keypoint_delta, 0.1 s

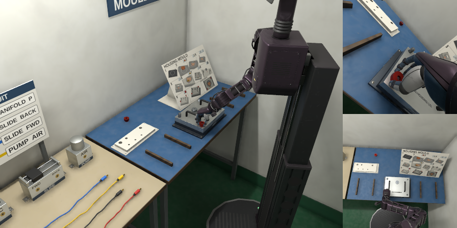R 163 995 1350, 0 100 0, -85 0 53, 19, tips 18 23 104, 21 55 105, -1 53 104, -9 36 47, -18 35 43. Base. Camera 1070, 0 57 82, 100 0 0

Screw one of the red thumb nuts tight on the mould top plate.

R500499500495500504506500497t500501500i499500500m502501500r500500500l501499501 B500500500
